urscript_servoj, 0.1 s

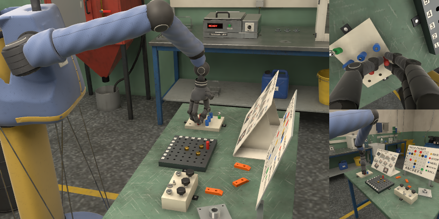R joints 106 -4 -128 87 -56 22 -45, 744 140 46, -6 -8 -100, -71 -70 10, 0, tips 0 -12 176, 15 10 178, -15 11 178. Torso joints 750. Base. Camera 871 -1678 945, -15 90 -42, 99 14 -6
servoj([1.8558, -0.0665, -2.2361, 1.5124, -0.9837, 0.3785, -0.7822])
rq_move(255)
set_thumb([0.000, -0.012, 0.176])
set_index([0.015, 0.010, 0.178])
set_middle([-0.015, 0.011, 0.178])
set_torso([0.750])
set_base([0.000, 0.000, 0.0000])

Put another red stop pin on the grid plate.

servoj([1.8629, -0.0648, -2.2320, 1.5158, -0.9876, 0.3832, -0.7818])
set_thumb([0.000, -0.009, 0.176])
set_index([0.015, 0.008, 0.177])
set_middle([-0.015, 0.010, 0.177])
set_base([0.000, 0.000, 0.0001])
